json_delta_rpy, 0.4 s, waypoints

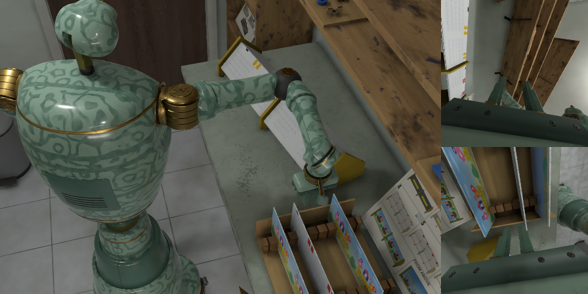R -53 -613 207, 8 2 -100, -43 90 -1, 18. L 381 -49 152, 29 -71 64, -23 60 77, 36. Base. Camera -908 -519 1357, 66 12 -74, 16 -99 -2

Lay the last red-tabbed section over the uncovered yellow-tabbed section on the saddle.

{"right": {"position": {"x": -52.7, "y": 6.8, "z": -6.9}, "rotation": {"roll": 0.6, "pitch": -0.3, "yaw": -1.7}}, "left": {"position": {"x": -0.1, "y": -0.1, "z": 0.1}}, "base": {"forward": 0.1, "left": 0.0, "turn_left": 0.0}}
